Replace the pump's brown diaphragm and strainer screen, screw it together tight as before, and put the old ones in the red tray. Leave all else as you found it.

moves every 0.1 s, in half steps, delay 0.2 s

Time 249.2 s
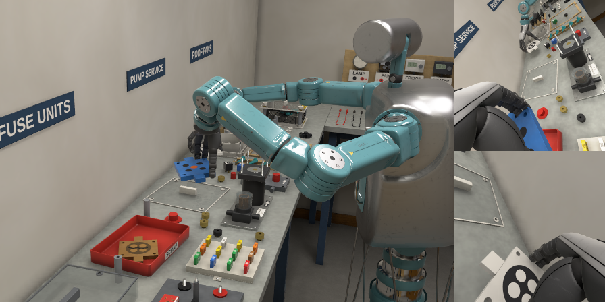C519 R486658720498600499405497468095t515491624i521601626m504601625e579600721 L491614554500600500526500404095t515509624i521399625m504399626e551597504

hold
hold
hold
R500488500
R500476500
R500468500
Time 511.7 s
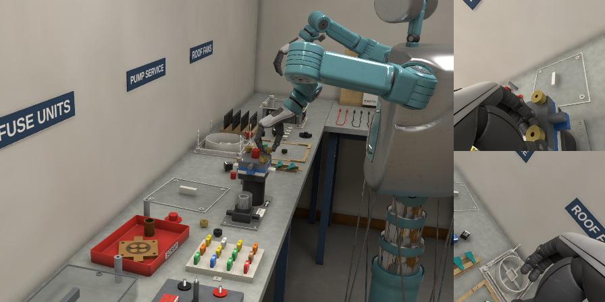C519 R562591759499600500400499500036t514521624i524572625m506573625e648572784 L537632647498600500599502517018t517469624i524436626m506435625e550555589

L499502497498606499500t499489496
L499500497498604499500t499489497m500504499
L499502496500602500500i499505499
L499500497500588500500
L498500499500564500500i499507498m500505498
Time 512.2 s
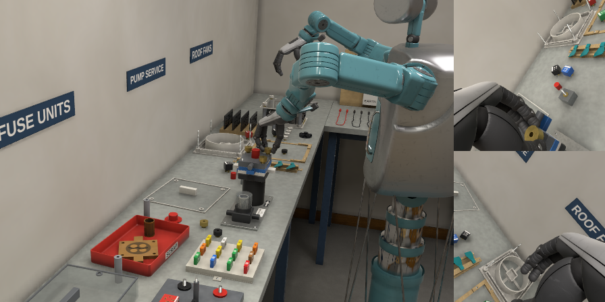C519 R561591759500600500400500500036t514521624i524572625m506573625e647572784 L538632647499600499571500430016t516467623i523437625m506435624e556552566

L498502499500546500500
L498500499500540500500e502468524
L496500499499538502500
L496502501499540502500e494544475
L497502501500550500500t500488496e488596456
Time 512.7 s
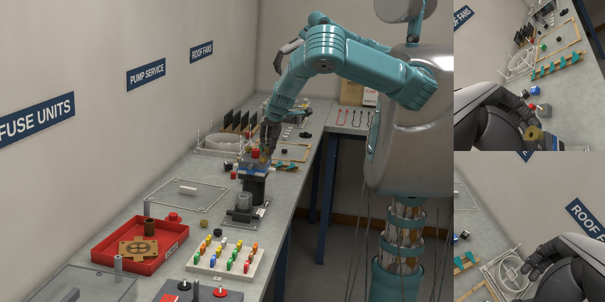C519 R561591759500600500400500500036t514521624i524572625m506573625e647572784 L538632647499600500527500404016t515468624i523437625m506435624e558543566

L496500499500562500500e489612464
L496500499500572500500
L496500499500584500500
L497500501498598499500
L497500501498604499500
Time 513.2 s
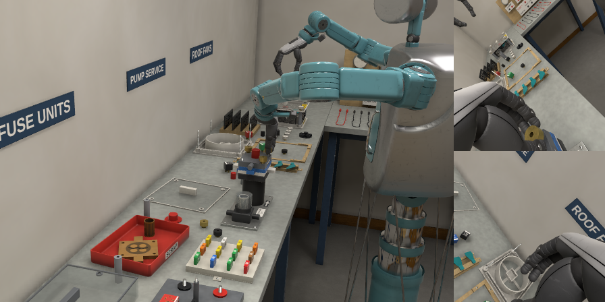C519 R561591759500600500400500500036t514521624i524572625m506573625e647572784 L537632647498600500474500403016t516468624i523437625m506436624e556562561

L497500501497606501500
L499500502499608502500e476512600
L499500502497608501500
L499500502497608501500e490496602
L501500503496606501500t499488497e498490599
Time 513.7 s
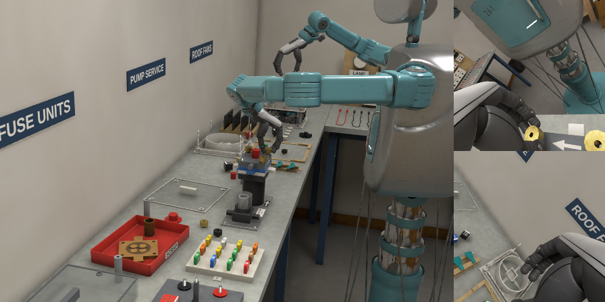C519 R561591759500600501400500500036t514521624i524572625m506573625e647572784 L537632647498600501407499464016t516468624i523438625m506436624e549570580

L501500503496606501500
L501500503497604501500t499490497i500505499m500504499e506490570
L501500503497576501500t500496499i500502500m500501500
L502500501497542501500t500500499i500499500m500499500
L503502499497518501500t500501500i499499500m500499500
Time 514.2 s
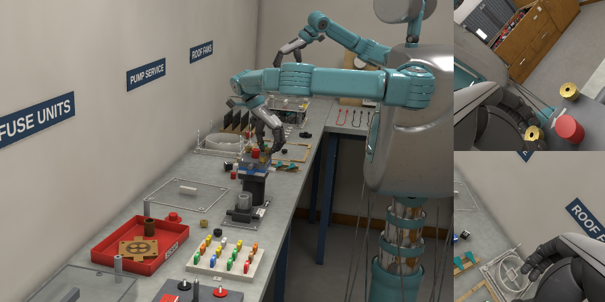C519 R561591759500600500400500500036t514521624i524572625m506573625e647572784 L536632647499600502415498553017t516468624i524437625m506435624e549568602

Lt499501500i499498500m500498500
L500500500t499502500i500497500m500497500
Lt499502500
Lm500500499
L501500498500480500500t499502500i500499500m500501500
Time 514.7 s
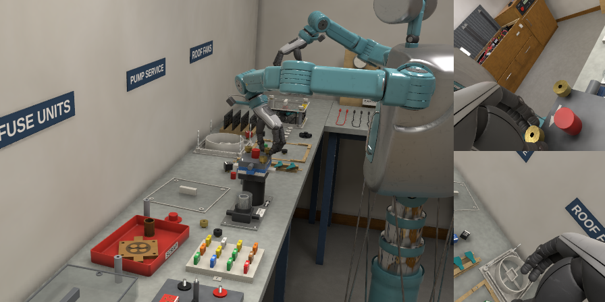C519 R561591759500600500400500500036t514521624i524572625m506573625e647572784 L537632647499600501422498563023t517471624i523434625m506433624e549568605

L501500498500440500500t499503500i500498500m500499501
L499498497502408501500e495502447
L499498497502396501500i500498500
L501496498503396499500t500501500
L503498499503396499500m500499500e503500406
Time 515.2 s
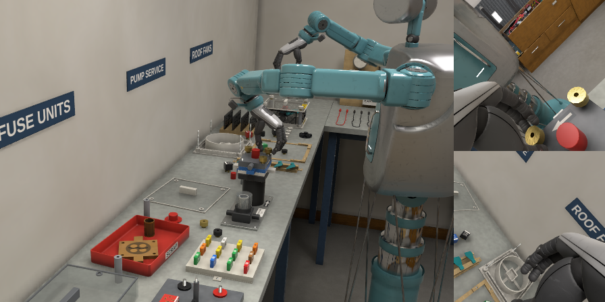C519 R561591759500600500400500500036t514521624i524572625m506573625e647572784 L536632647498600500402498520028t515475624i524432625m507432625e549569599

L500498500503394499500
L501498498503394499500e517488400
L501498498503394499500
L501498498503394499500e527476416
L502500501504400499500
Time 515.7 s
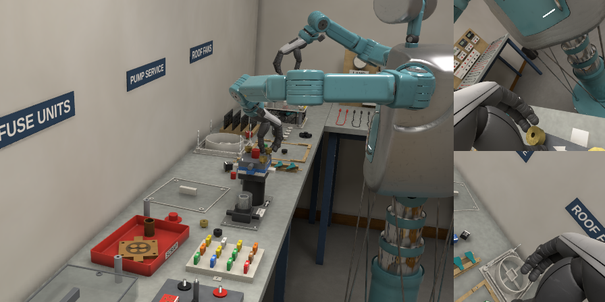C519 R561591759500600500400500500036t514521624i524572625m506573625e647572784 L537632647498600500427498432029t515475624i524431625m507431625e550568575

L502500501504412501500e526454450
L502500501502422501500
L499498502502430501500
L501500503503440499500
L502500501501448498500e506464506
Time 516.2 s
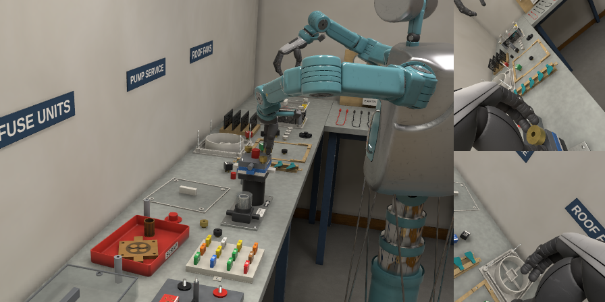C519 R561591759500600500400500500036t514521624i524572625m506573625e648571784 L537632647498600500500500400029t515475624i524431625m507431625e557558560

L503500499501450498500e503506492
Re502500501 L502502501501440498500e500554477
L499498502502422501500e493580483
L497500501502408501500
L495498502504400501500
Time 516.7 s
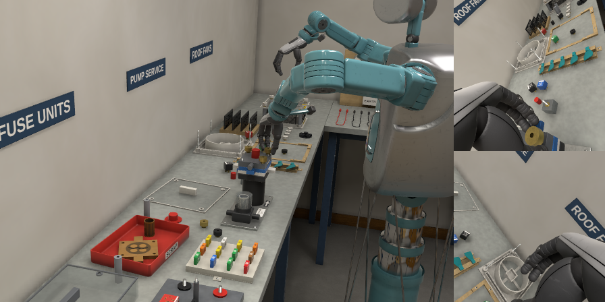C519 R561591759500600500400500500036t514521624i524572625m506573625e647572784 L538632647499600499550500413029t515475624i524431625m507431625e558555559

L497498503504396501500
L499500502502394501500e468516588
L499502502500394500500e471504604
L499504502500394500500e478504609
L499504502500394500500e485502600
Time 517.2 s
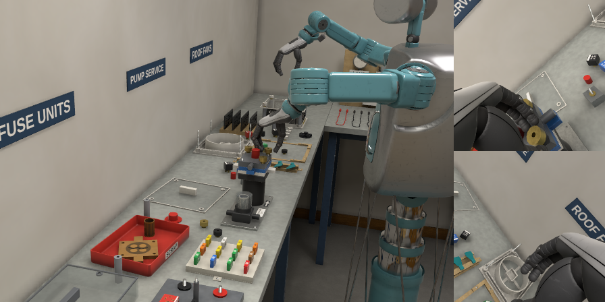C519 R561591759500600500400500500036t514521624i524572625m506573625e647572784 L537632647499600501599501487029t515475624i524431625m507431625e552566570

L499506497499392497500e495478602
L498504493499402497500t500497500i500503500m499498501e502458585
L499504491500434500500t500496500i500504500e505464553
L499504496500466500500i500504500e504482527
L500500500501486498500t500497500i500504500
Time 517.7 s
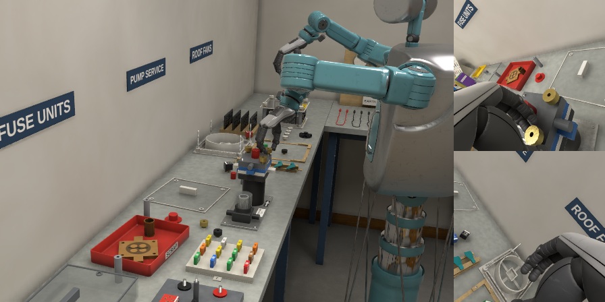C519 R561591759500600500400500500036t514521624i524572625m506573625e647572784 L537632648498600500572501569027t515474624i524432625m507432625e549563596

L500500500t500497500i500504500
L498500499500500500500t500497500i500499500
L500500500t500501500i500501500m500501500
L500500500500502500500t500496499i500503499m500503499
L500500500500530500500t500494498i499505499m500504499
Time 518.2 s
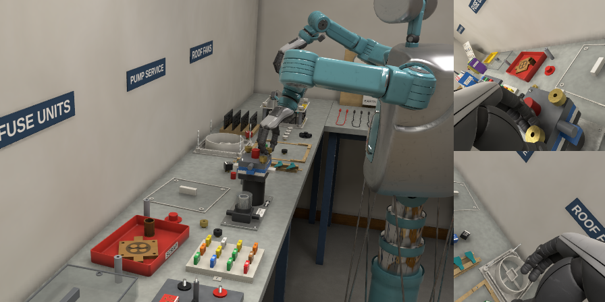C519 R561591759500600500400500500036t514521624i524572625m506573625e647572784 L537632647498600501565501576022t515471624i524435625m506431625e549560599

L500500500500572500500t500495499i499504499m500502499
L501500498498598499500t500495499m500502500e503470436
L499500497497606501500t500494499i500504499
L497502501497608501500t499492498i499507498e511480413
L497502501498608499500t499491497i499508498
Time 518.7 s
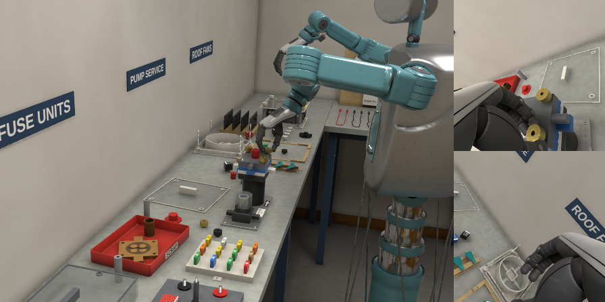C519 R562591759499600500400499500036t514521624i524572625m506573625e647572784 L538632647498600500594502534018t517469624i524436626m506437624e549557592

L499502497499606497500t499489497m500502499e524486400
L499500497500606500500t500488496m500503498
L499502497500608500500e530482426
L499502497498606499500t501487497i499508498m500504499
L498500499500584500500t501488497m500505499e517452493
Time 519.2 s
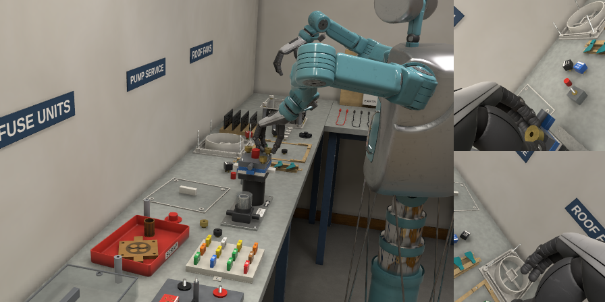C519 R562591759500600500400500500036t514521624i524572625m506573625e648572784 L538632647498600500581501442017t515468624i524437625m506435624e554553569

L498500499502554501500
L500502500500534500500
L500502500498528499500
L498500499498526499500e504464533
L496500501500526500500e499500504
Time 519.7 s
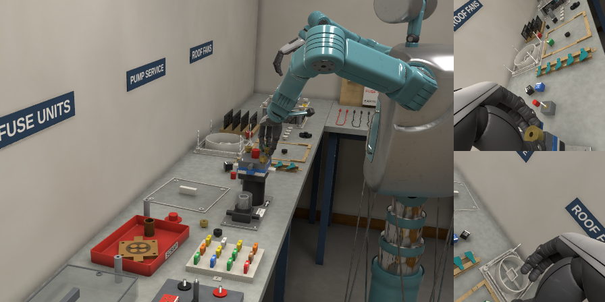C519 R561591759500600500400500500036t514521624i524572625m506573625e647572784 L537632647498600500536501407016t515468624i524438625m506435625e558543566

L497502501500528500500
L499502502500532500500
Re500500500 L497502501500548500500e489602452
L498502499497564501500e490614463
L499500497499576502500e485606495
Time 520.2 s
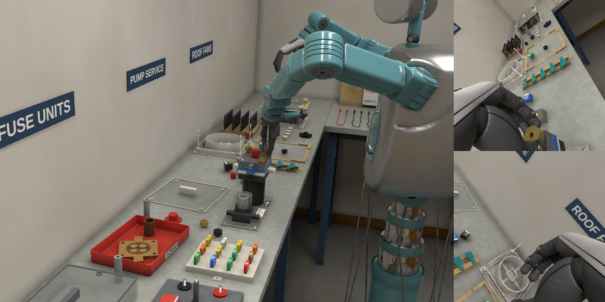C519 R561591759500600500400500500036t514521624i524572625m506573625e647572784 L537632647498600500510500400016t515469624i524438625m506436625e558546565

L498502499498590499500
L498502499498602499500
L498502499498606499500e471528583
L498502499497606501500
L497502501497608501500e480510603
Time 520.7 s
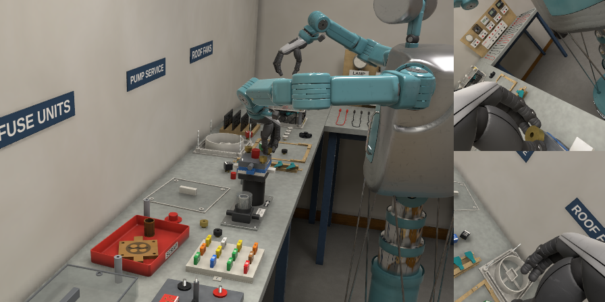C519 R561591759500600500400500500036t514521624i524572625m506573625e647572784 L537632647498600501437499422016t515469624i524438625m506436625e553568567

L497502501497608501500t502486496
L500502500497608501500e494494599
L500502500496606501500
L499500502495606502500e506486582
L500502500497596503500t500491498i499504499m500502499
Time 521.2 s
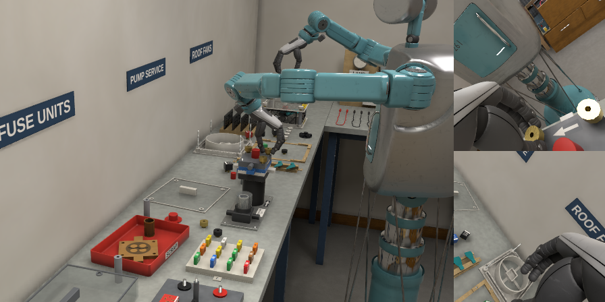C519 R561591759500600500400500500036t514521624i524572625m506573625e647572784 L537632647499600502400498507016t516469624i524438625m506436624e548570591

L500502500497566501500t500498500i500501500m500501500
L500500500497534501500t500501500i500499500m500499500
L500500500497514501500t500501500i500499500m500498500
Lt499502500i500498500m500497500
Lt499502500i500498500m500497500
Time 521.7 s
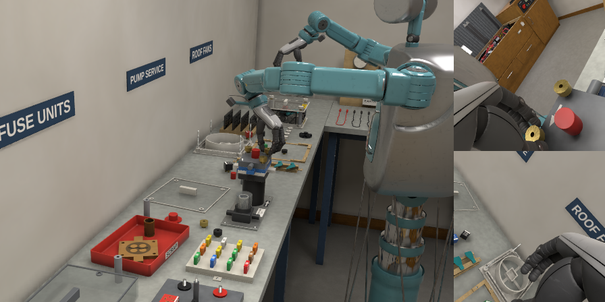C519 R561591759500600500400500500036t514521624i524572625m506573625e647572784 L537632647499600501422498562019t517471625i524436626m507436625e549568604

Lt499504499i500494499m500496500
Lt499504500i500495500m500498501
L500500500500498500500i500497500
L499500497500468500500
L499500497502428501500e493504464
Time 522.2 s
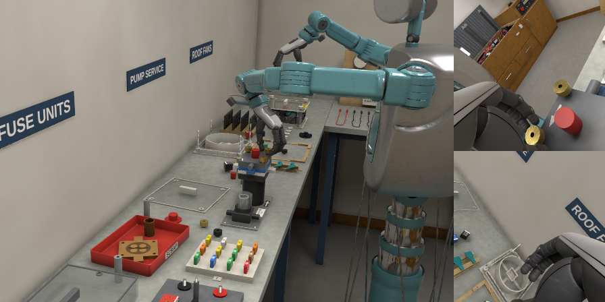C519 R561591759500600500400500500036t514521624i524572625m506573625e647572784 L537632647498600501422498563029t516475624i524431625m507431625e549568605

L499498497503402499500
L501498498503396499500e496500427
L501498498503396499500
L501496498503394499500
L501498498503394499500e510494402
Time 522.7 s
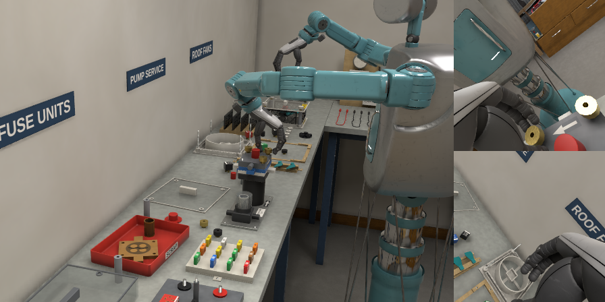C519 R561591759500600500400500500036t514521624i524572625m506573625e647572784 L537632647498600501400498496030t515476625i524431626m507431626e548569594

L501500498503394499500
L503500499503396499500m500499500e526478405
L503498499503396499500
L502498501503400499500
L502502501502408501500e522452461
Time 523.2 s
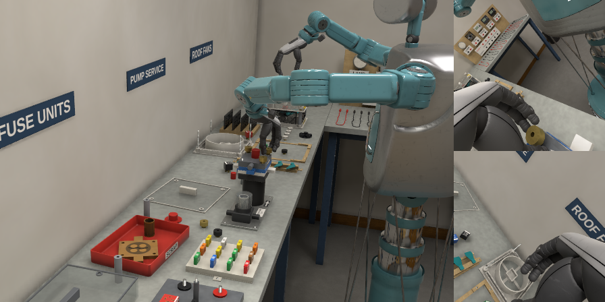C519 R561591759500600500400500500036t514521624i524572625m506573625e647572784 L537632647498600500446499416030t515476625i524431626m507431626e552567569

Re502502501 L501500503502418501500e517426489
L501498503503434499500
L502498501503446499500
L503500499503452499500e505478504
L502500501503452499500e501522484
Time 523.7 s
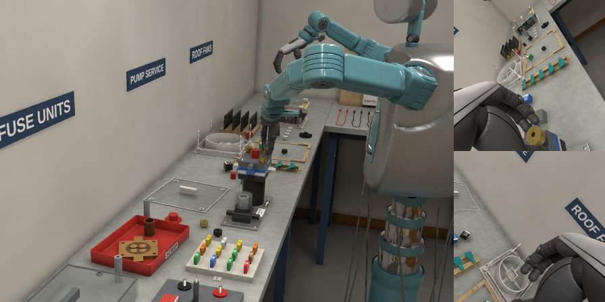C519 R561591759500600500400500500036t514521624i524572625m506573625e647572784 L537632647498600500516500401031t515476625i524431626m507430626e557552561

Re502500501 L499502502501436498500e496570473
L497500501500416500500
L496498501502402501500
L497496503504396501500
L497498503502394501500
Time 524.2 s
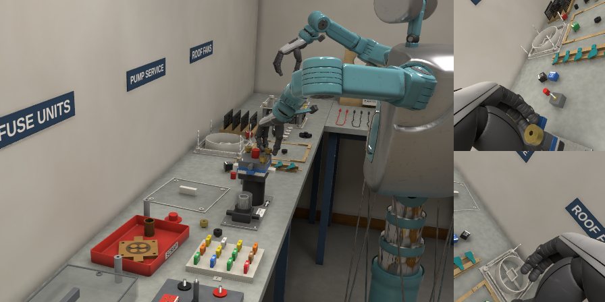C519 R561591759500600500400500500036t514521624i524572625m506573625e647572784 L538632647499600499569500427031t515476625i524431626m507430626e557559559

L497502503502394501500e469516597
L499504502500394500500e474506607
L500504500500394500500e481508604
L502502501500394500500e490504598
L499506496499392497500t500498500i500501500m499501500e499484597
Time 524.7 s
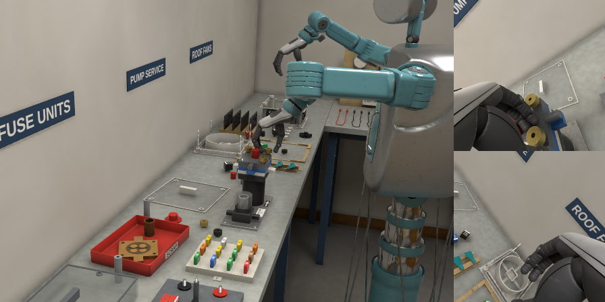C519 R561591759500600500400500500036t514521624i524572625m506573625e647572784 L537632648499600502599501514030t515476625i524431626m507430626e550564578

L499506491499414497500t500494500i500506500e503476571
L498506493501448498500e503484539
L499502497500476500500t500494500i499506500
Lt500498500i499501500m500502500
Lt500493498i499503499m500504499
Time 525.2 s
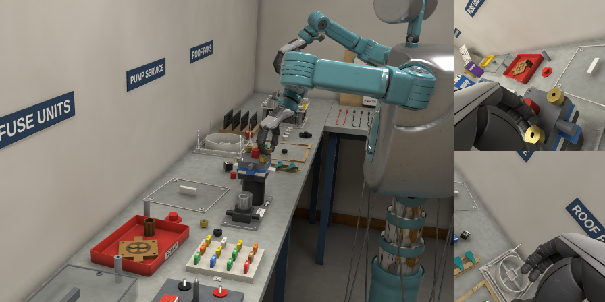C519 R561591759500600500400500500036t514521624i524572625m506573625e647572784 L537633647498600501567501575022t515471625i524436626m506433625e549562598

L500500500t501489496i499505498m500506498
Lt501488496i499506498
L500500500500510500500t501490497m500504499
L500500500500546500500t501491498
L500498500500584500500e502472450
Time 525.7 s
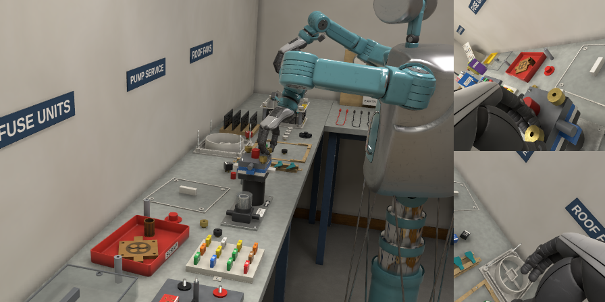C519 R561591759500600500400500500036t514521624i524572625m506573625e647572784 L537633647498600500566501575017t515469624i523437625m507436624e549561599

L501498498498602499500
L498500499498606499500t499489497i499506498
L497502501498606499500t497489497i499508498e513482407
L497502501500608500500t497488496i499509497m500502498
L500500500500608500500t499487496i499508498m500504498e527484403
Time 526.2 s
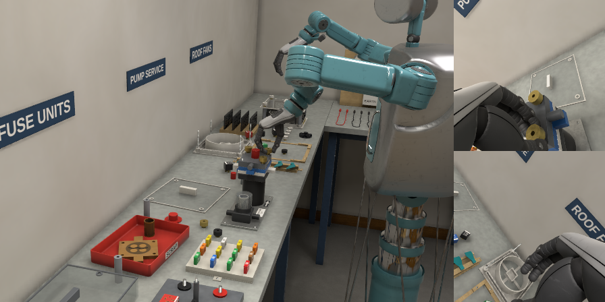C519 R562591759500600500400500500036t514521624i524572625m506573625e647572784 L537633647498600500600502507016t517468624i524436625m506437625e550556585

L501500498498606499500t501487496i499507498
L501500498498606499500e528474442
L501502498499600497500
L500500500501572498500
L500500500502544501500e507458517
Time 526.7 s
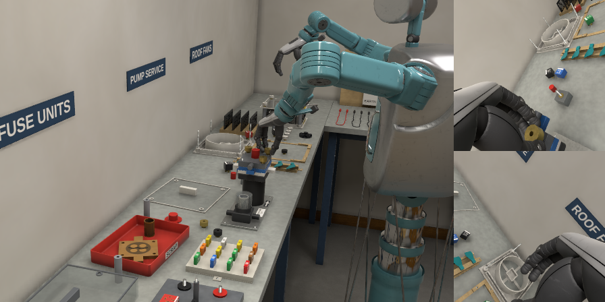C519 R561591759500600500400500500036t514521624i524572625m506573625e647572784 L537633647498600499563501422016t515468624i524437625m506436624e556551564

L502500501500532500500
L500500500498530499500t501490497e504456537
L498500499500528500500t501492498i499506498m500505499e501482522
L499500502500528500500t502490497i499507498
L499500502499530502500t501492498i499505499m500503499
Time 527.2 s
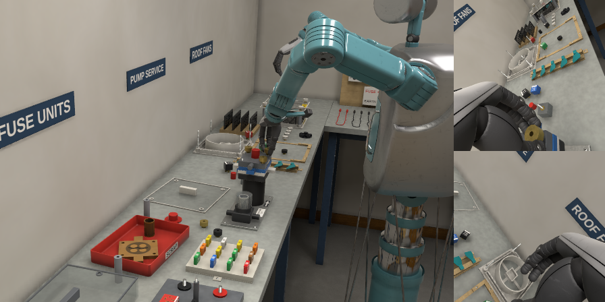C519 R561591759500600500400500500036t514521624i524572625m506573625e647572784 L537633647499600500529501404016t515468624i524437625m506436624e558540569

L500500500500542500500e489592452
Re500504500 L500500500498558499500e489612458
L501500498498570499500t500490497e487610483
L499500497499584502500t501489497i499506498m500503499
L498500499499596502500t501488497i499507498m500505499
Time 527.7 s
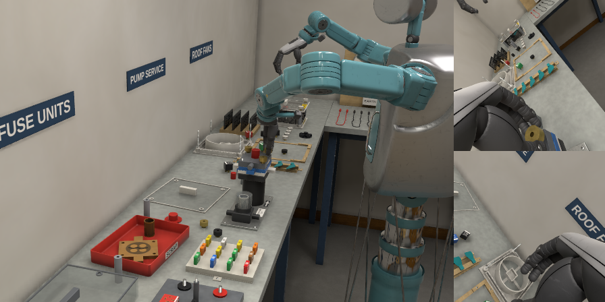C519 R561591759500600500400500500036t514521624i524572625m506573625e647573784 L537633647499600500490500401017t515469624i524437625m506437624e556556561

L500500500499604502500m500506498
L500500500497606501500e473518590
L500502500497608501500t501488496
L500502500497608501500e483504604
L500500500497606501500e491494600
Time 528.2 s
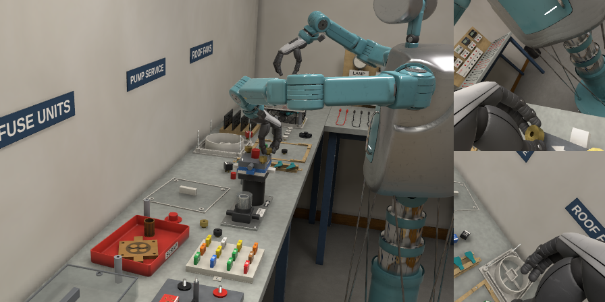C519 R561591759500600500400500500036t514521624i524572625m506573625e647573784 L537633647498600501417499445016t515468624i525438625m506437625e551570574

Re504494501 L500500500497606503500e497488594
L500500500497606503500
L501500498497604503500t500489497i498506498m500503499e506486568
L499500497497578501500t500495499i499502499m500501499
L498500499497544501500t499500500i500499500m500499500
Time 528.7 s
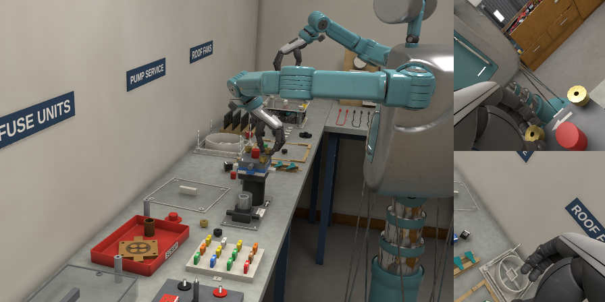C519 R561591759500600500400500500036t514521624i524572625m506573625e647572784 L537633647499600501407499537016t516469624i524438625m506438624e549570599

L498500499499518502500t500501500m500499500
L499500497499506502500t500502500i500498500m500498500
Lt500502500i500498500m500498500
Lt500504500i500495500m500495500
Lt500504500
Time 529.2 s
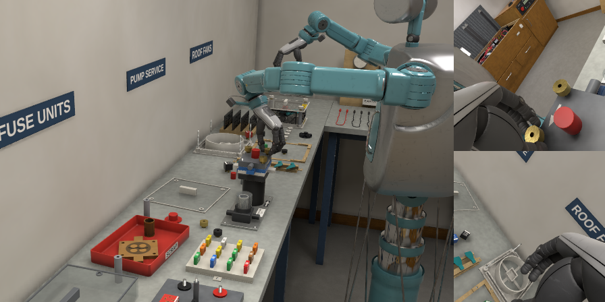C519 R561591759500600500400500500036t514521624i524572625m506573625e648572784 L537633647499600501422499563021t515471624i524436625m506435624e549568605

Lm500497501
L500500500500484500500
L500500500502446501500
L500498500502412501500e493504451
L501498498503396499500
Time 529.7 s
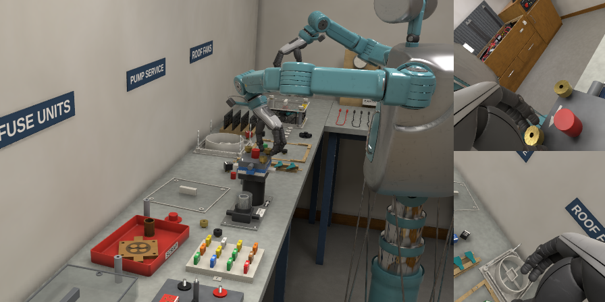C519 R561591759500600500400500500036t514521624i524572625m506573625e648572784 L537633647498600501417498555029t515475624i524431625m506430625e549569604

L501496498503394499500e497500416
L501498498503394499500
L500496500503394499500e510492404
L503498499503394499500
L503498499503394499500e522484404
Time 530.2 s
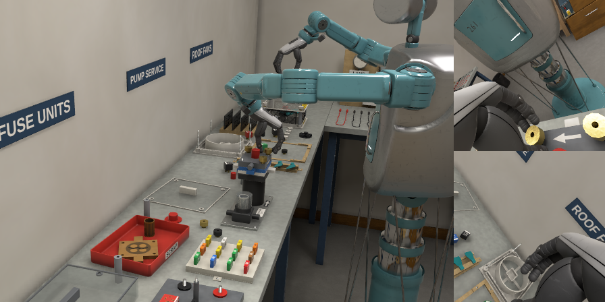C519 R561591759500600500400500500036t514521624i524572625m506573625e647572784 L537632647498600500406498466029t515475624i524431625m506430625e549569586

L501500498503396499500
L500500500504398499500e530464426
L502500501504406501500
L504498501502414501500e518430479
L501500503503428499500
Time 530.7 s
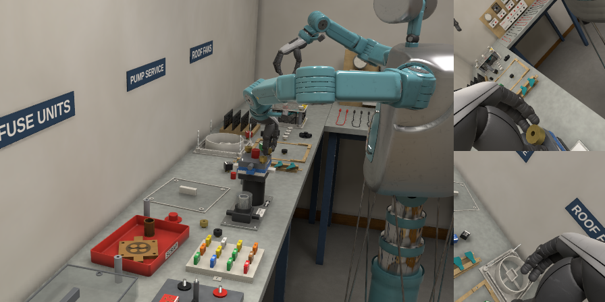C519 R561591759500600500400500500036t514521624i524572625m506573625e648572784 L537632647498600500473499404029t515475624i524431625m506430625e554564563

L499498502503440499500
L502498501503450499500e506464506
L504500501501452498500e501510490
L502502501501444498500e496554475
L497502501500424500500e493578477
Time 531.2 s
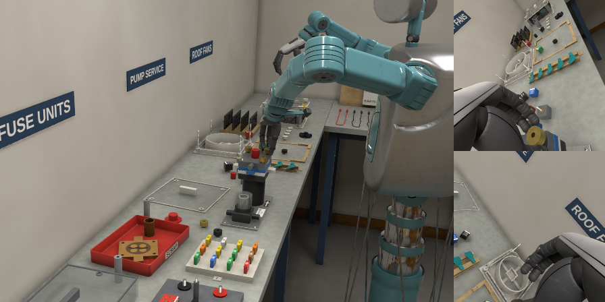C519 R561591759500600500400500500036t514521624i524572625m506573625e648572784 L537632647498600500529501404029t515475624i524431625m506430625e558548562

L496496501502406501500
L497496501504398501500e478532541
L499498504504396501500
L499502504502394501500e468514588
L499504504502394501500e471510602
